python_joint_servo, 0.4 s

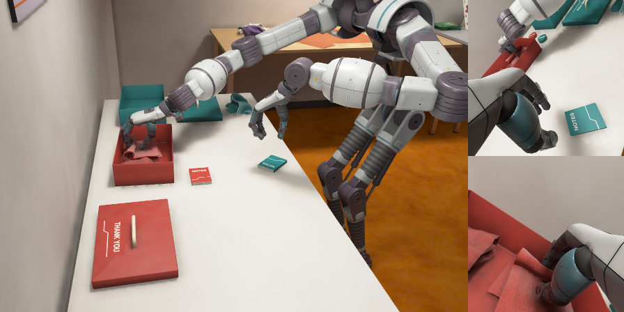R joints 95 5 -82 45 17 -53 76, 1053 18 48, 32 -7 -94, 93 -19 33, 29, tips 21 33 153, 30 83 155, 6 83 154. L joints 81 71 -61 119 78 -63 3, 618 293 156, -9 9 -99, -73 67 13, 43, tips 21 -26 153, 30 -90 155, 6 -90 154. Torso joints 463. Base. Camera 1205 1530 789, -30 -83 -47, -94 33 2
right.servo_j([1.655, 0.089, -1.439, 0.787, 0.292, -0.927, 1.320])
right.gripper.move(0.029)
right.move_thumb(0.021, 0.033, 0.153)
right.move_index(0.030, 0.083, 0.155)
right.move_middle(0.006, 0.083, 0.154)
left.servo_j([1.415, 1.235, -1.057, 2.073, 1.359, -1.102, 0.051])
left.gripper.move(0.043)
left.move_thumb(0.021, -0.026, 0.153)
left.move_index(0.030, -0.090, 0.155)
left.move_middle(0.006, -0.090, 0.154)
torso.move(0.463)
base.move(0.000, 0.000, 0.000)

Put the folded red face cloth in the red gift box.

right.servo_j([1.646, 0.112, -1.438, 0.850, 0.277, -0.964, 1.338])
right.gripper.move(0.031)
right.move_thumb(0.021, 0.031, 0.154)
left.move_middle(0.006, -0.091, 0.154)
